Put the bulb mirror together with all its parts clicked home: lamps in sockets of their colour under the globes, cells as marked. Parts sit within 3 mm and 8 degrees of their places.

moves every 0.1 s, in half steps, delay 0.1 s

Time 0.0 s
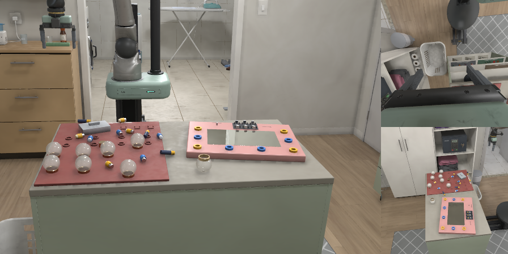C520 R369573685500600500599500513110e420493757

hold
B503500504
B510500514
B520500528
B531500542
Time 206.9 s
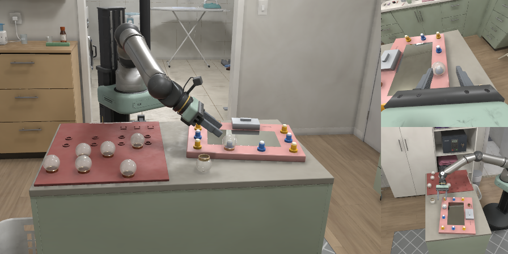C520 R525610551581558495494500400058e446552635

R394488465500506500500
R391494468499506501503
R390494472500506503500
R389494476501506501500
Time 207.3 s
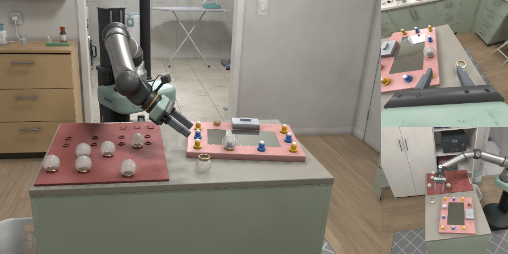C520 R501608544580559491489500401061e435552635

R389498479500508500500
R389498485500508500500
R389500488500506500500
R386502491500506500500
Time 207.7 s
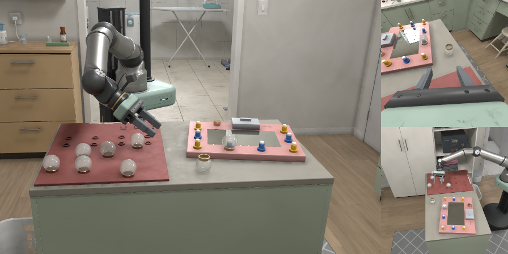C520 R476607540579559487484500401061e423552636

R385502495501506499500e441512508
R387502499501506499500e441514511
R388506503499506499500
R391508506499506499500
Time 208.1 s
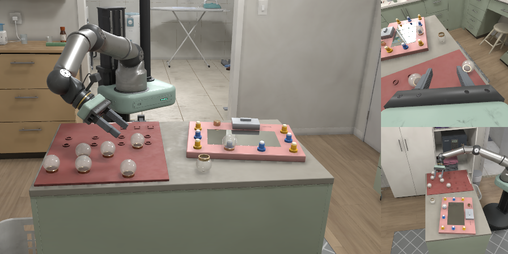C520 R450608540579559483479500402061e411555638

R396510510501506499500
R408514511501506499500
R431518510499504499500
R454524506
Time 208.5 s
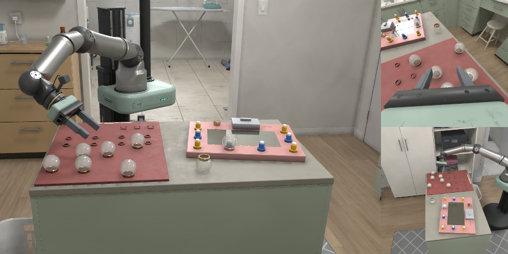C520 R430611542579558479475500403061e401557641

R478524504500502500500
R493518502
R500508500
hold
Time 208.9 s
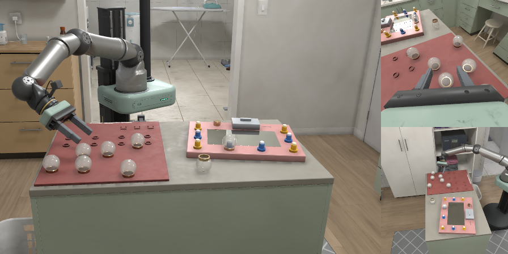C520 R427615542579558478474500404061e400559641

hold
R500500500
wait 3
R500518500
R500536500
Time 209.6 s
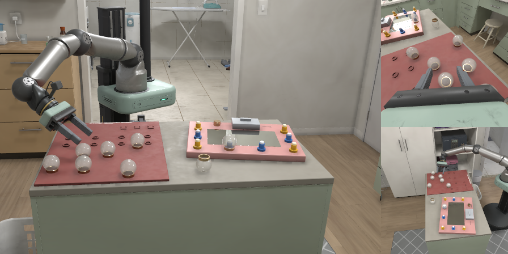C520 R427616542579558478474500404061e400560641

R500548500
R500548500
R500538500
R500524500
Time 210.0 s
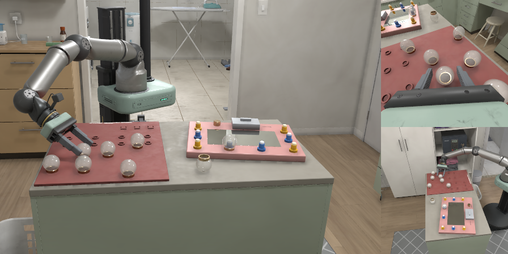C520 R427626542579558479474500403061e399565639

R500510500
hold
hold
R500500500500500500489
hold
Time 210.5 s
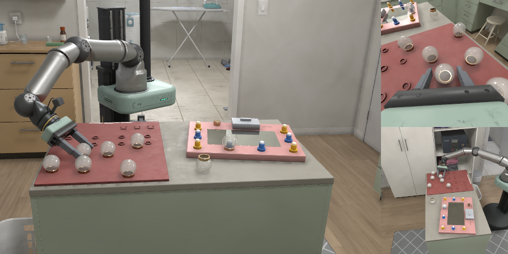C520 R427628542579558479474500403061e399566639

hold
hold
R500500500500500500483
hold
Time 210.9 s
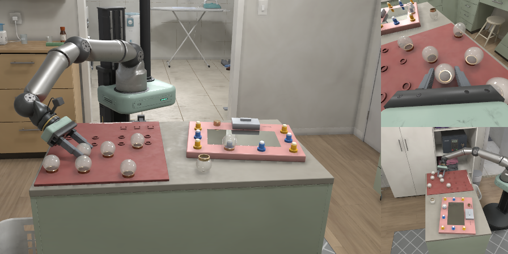C520 R427627542579558478474500403044e399566639

hold
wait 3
R500486500
R500470500
R507454501
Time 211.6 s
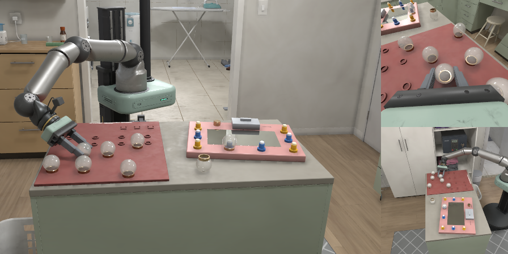C520 R427625542579558478474500404044e399564640

R520444505500498500500
R549448515500492500500
R577458525500488500500
R595470530500488500500
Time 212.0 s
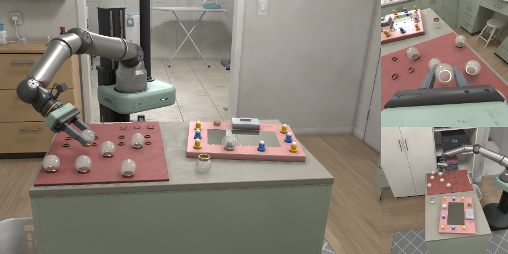C520 R435614545580558481477500403044e403553642

R599476537500486500500
R598482541501486499500
R597486543501486499500
R595490547500486500500e525464512
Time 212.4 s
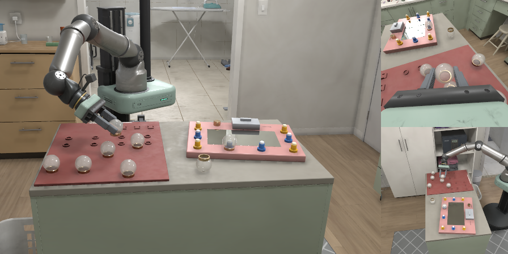C520 R457610553581557490487500401044e410543644

R594492551500486500500e523464513
R591492554500486500500e527466512
R590494556500486500500e527470512
R589496560500486500500e527472512
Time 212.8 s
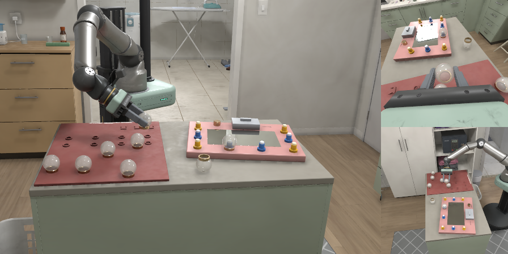C520 R478608564582557498498500400044e415535647

R586498563500486500500e527472512
R582498567500486500500e526474510
R579502570501484501500e526478510
R577504573500484500500
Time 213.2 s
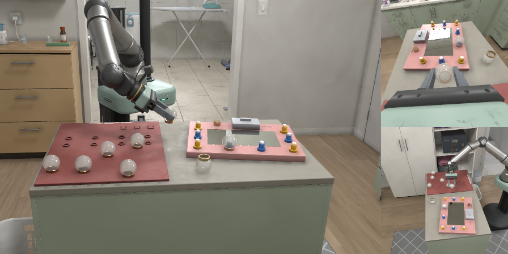C520 R497607579582557507509500400044e421530649

R574506573500486500500
R564506569500488500500
R554512563500488500500
R539518546500490500500
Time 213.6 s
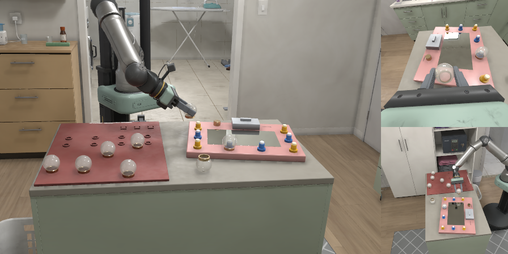C520 R512609595580558515519500402044e426526651

R527522533500494500500
R513522518
R503516506
R499508499
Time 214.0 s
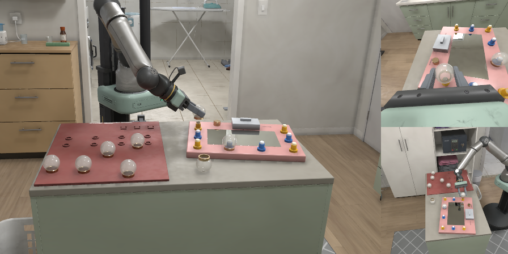C520 R517614601580558518523500403044e427527650

hold
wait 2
R500502500
hold
hold
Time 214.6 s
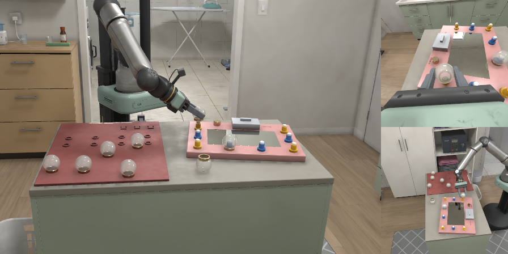C520 R517614601580558518523500403044e427528649

hold
R499512501
R499524501
R500530500
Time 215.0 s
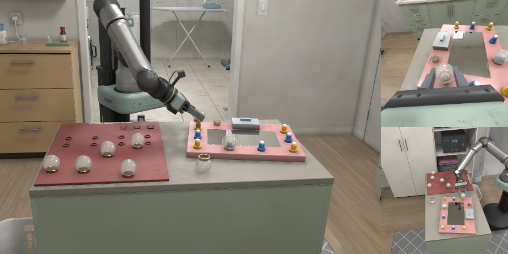C520 R517617601580558518523500403044e427529648

R500528500
R500522500
R500516500
R500508500
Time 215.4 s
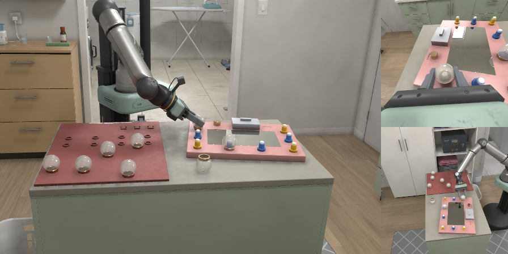C520 R517622601580558518523500403044e427532646

hold
R500500500
hold
R500502500
R500508500
R500514500
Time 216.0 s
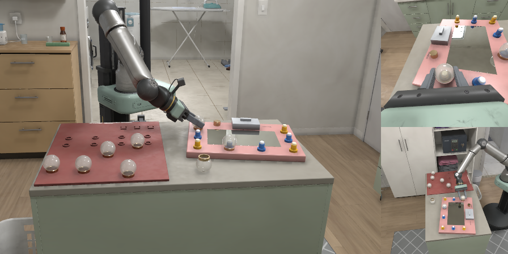C520 R517623601580558518523500403044e427533646

R500518500e493516490
R500522500
R500524500
R500522500
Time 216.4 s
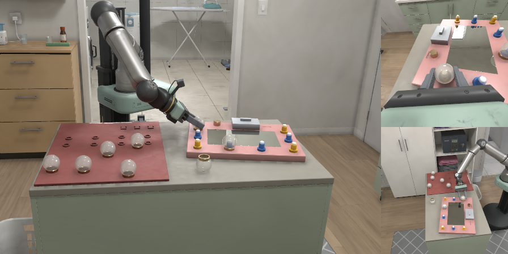C520 R517624601580556519523499403044e426534645

R500510500
R500500500
R500496500
hold
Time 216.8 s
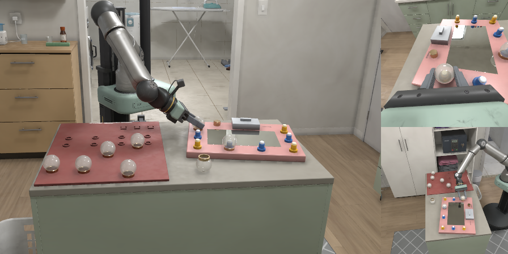C520 R517623601580557518523500403044e426533646

hold
hold
R500486500
R500472500
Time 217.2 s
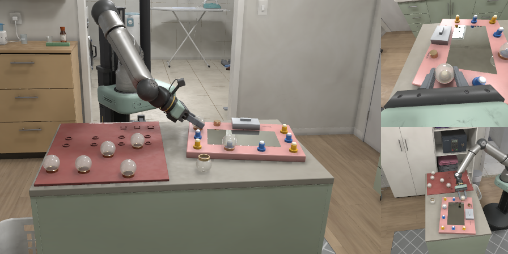C520 R517622601580558518523500403044e426532646

R500456497
R499446486
R500452459
R499466434
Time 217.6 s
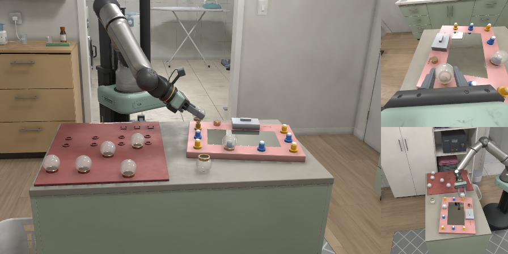C520 R517611597580558518523499403044e428528649

R498486425
R498500431
R501514449
R499524469
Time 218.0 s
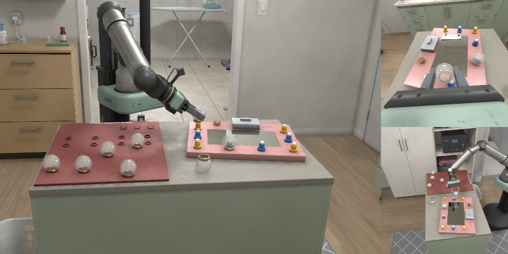C520 R517611582580558519523500403044e432536643

R499522486
R500514494
R500508500
hold
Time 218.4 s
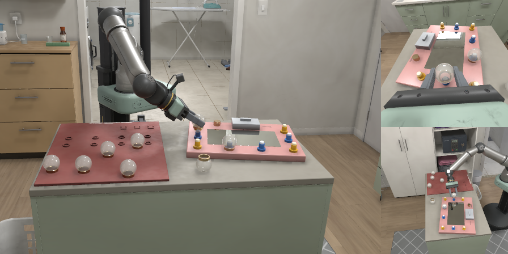C520 R517614580580558518523500403044e433539641

hold
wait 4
R500512500
R500526500
R501532499
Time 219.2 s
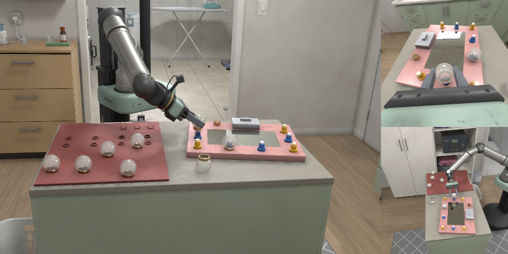C520 R517616580580558518523500403044e433541640

R500530500
R500524500
R499516499
R500508500
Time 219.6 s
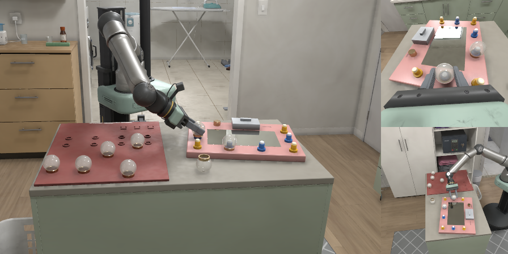C520 R517622580580557518523500403044e433543639

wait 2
R500506497
R500504497
R501504499
R503504500
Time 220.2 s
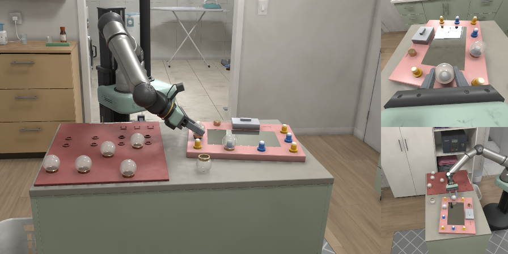C520 R517622580580557519523500403044e433543639

R500504503
hold
R496502502
R496504499
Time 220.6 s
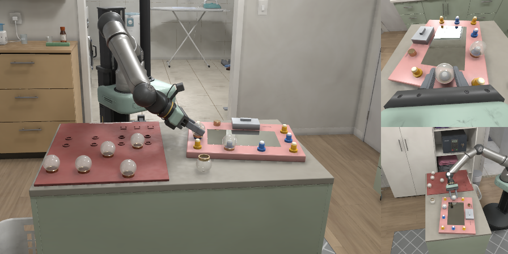C520 R516622580580558518523499403044e433543639

R500500497
R503500497
R501502499
R500504500
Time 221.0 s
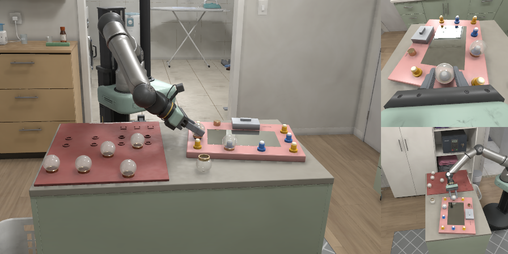C520 R517622580580558518523500403044e433544639

R500504500
hold
hold
hold
R500508500
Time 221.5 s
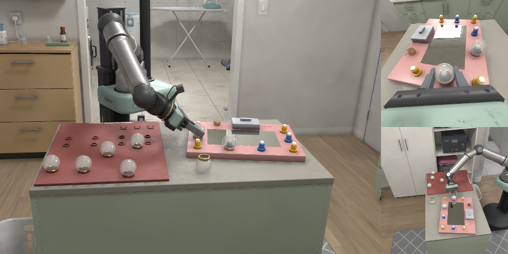C520 R517623580580558518523500403044e433544638

R500516500
R501520501
R501526501
hold
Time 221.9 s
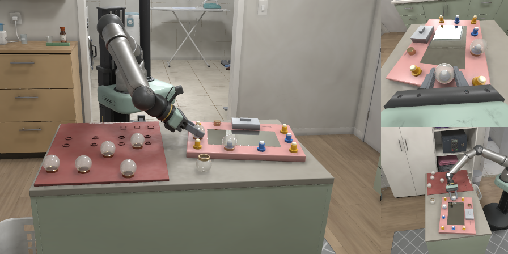C520 R516624580581556518523499403044e432545638

hold
R501514501
R501502501e497496503
R501498501
hold
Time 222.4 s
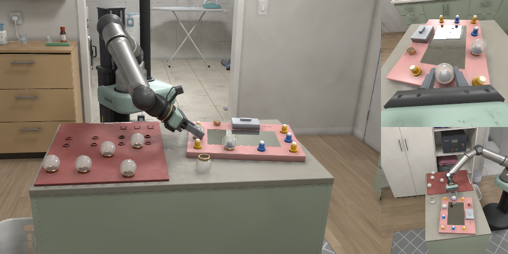C520 R517624580580557518523500403044e432545638

hold
hold
R500482500
R500466500
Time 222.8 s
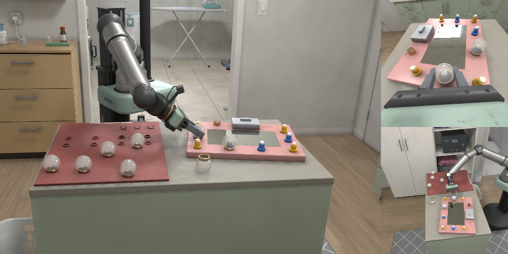C520 R517623580580558518523500403044e432544639

R503456500493494502500
R507454498483488504500
R513462495468478506500
R515476492454466509500
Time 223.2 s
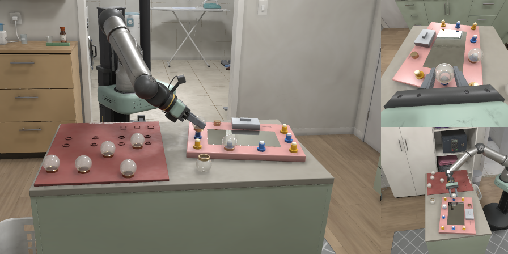C520 R518613580577561518529491405044e435538642

R519486491448460512500
R518490489450460513500
R518490489450458513500
R516492488450454513500
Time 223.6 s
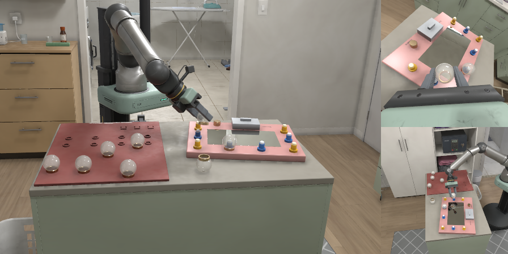C520 R521610578566574514558462428044e441535644

R516494488452454513500
R516496488454454515500
R515496487455452516500
R514494485455450516500
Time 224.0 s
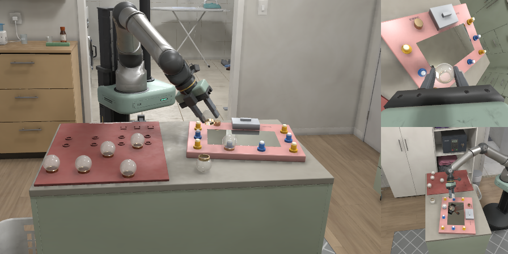C520 R525609575554584506582450471044e448534645

R515498484458450516500
R515498484460450517500
R515498484461448519500
R516496482463448520500
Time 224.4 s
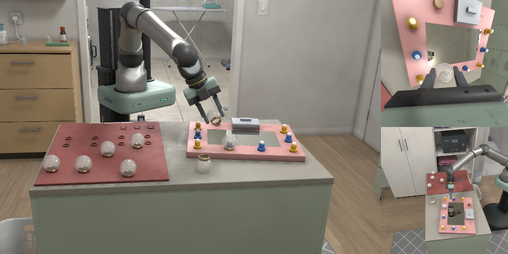C520 R529608572542591497589460521044e455534646

R518498484463448523500e526506502
R518500484463448523500e524504503
R516498482466446523500
R519500482467446524500
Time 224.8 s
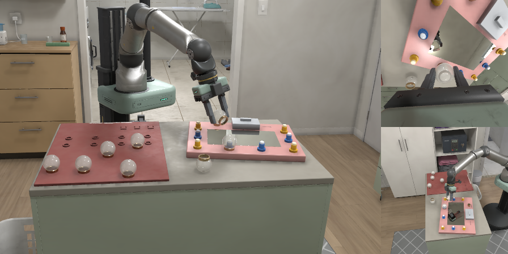C520 R532607568529594485576486564044e461536646

R519500482469446525500
R519500482470446527500
R520500481469448528500
R522500482470448530500
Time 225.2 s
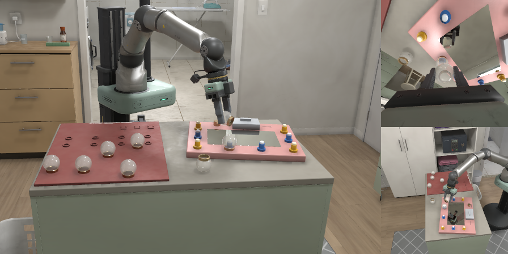C520 R536607564519594473542517589044e468538647

R523500483472446531500
R523500483473448532500
R525500485473450535500
R526502486473448535500
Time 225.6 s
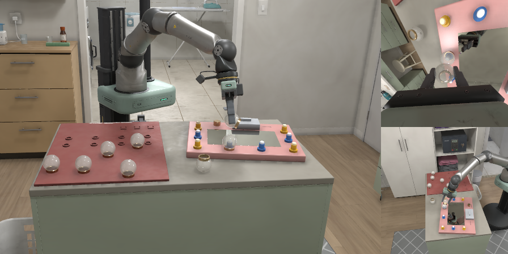C520 R542607560510591459497542591044e475540649

R529502486475448536500
R529502486476450538500
R532504489476452541500
R531502490475454542500
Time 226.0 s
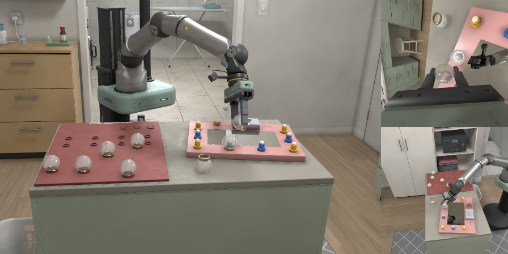C520 R548608557504583445450549571044e483544651

R532502492476454543500
R534506493478454545500
R535506494476456546500
R537506496476458546500
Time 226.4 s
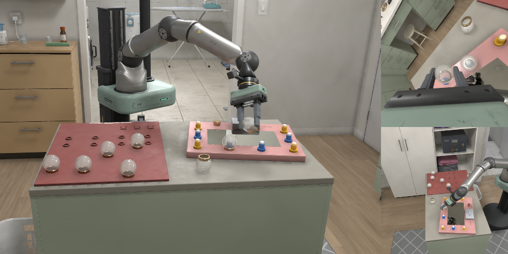C520 R555609555499573431415535538044e491548654

R535508497479462543500
R531508499482468540500e527524509
R526514502486476533500e521524506
R520518502490484523500
